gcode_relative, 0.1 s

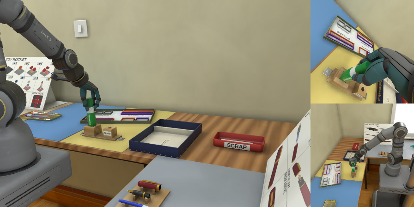R 433 22 853, 0 0 -100, 99 -12 0, 16, tips 14 22 105, 18 53 106, 3 49 105. Base. Camera -373 -631 1117, 87 42 -25, 42 -91 -4

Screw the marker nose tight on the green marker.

G91 G1 X0.2 Y-1.0 Z-0.5 A-0.1 B-0.2 C-5.7 S0.9
